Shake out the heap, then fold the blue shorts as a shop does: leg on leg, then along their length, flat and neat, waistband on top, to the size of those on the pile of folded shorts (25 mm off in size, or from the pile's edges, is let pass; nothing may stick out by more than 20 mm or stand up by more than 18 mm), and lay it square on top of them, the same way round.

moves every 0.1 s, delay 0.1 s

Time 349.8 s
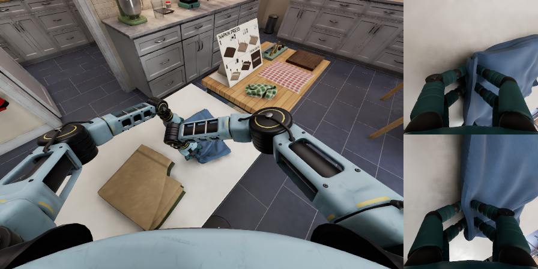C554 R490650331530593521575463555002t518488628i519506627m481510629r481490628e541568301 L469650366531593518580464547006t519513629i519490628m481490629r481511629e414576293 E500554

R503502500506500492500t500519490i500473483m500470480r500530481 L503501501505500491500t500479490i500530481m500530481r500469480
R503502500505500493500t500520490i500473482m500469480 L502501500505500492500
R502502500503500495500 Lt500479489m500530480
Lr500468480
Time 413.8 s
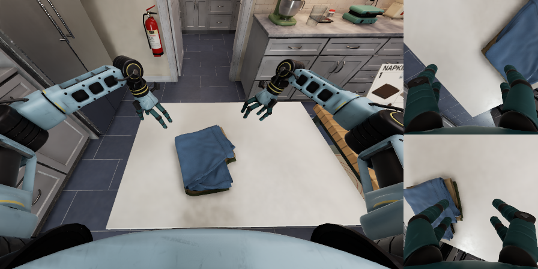C554 R559616363469595495594531513075t518455631i519546631m481546631r481455631e598560291 L444611349513599495590486459111t519566631i519434631m481434631r481566631e396556287 E500554

L460498490498488497500
L468499491498491498500
L481499493499494499500
hold
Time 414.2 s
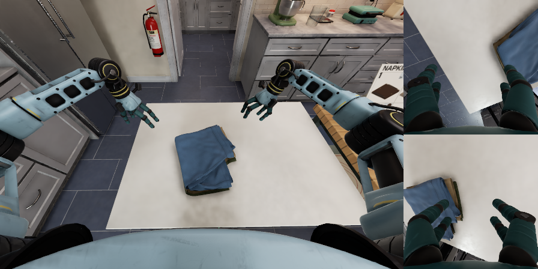C554 R559616363469595495594531513075t518455631i519546631m481546631r481455631e598560292 L432610346517598495594483471111t519566631i519434631m481434631r481566631e389556280 E500554

L498499498500499500500
hold
hold
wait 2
L501499499
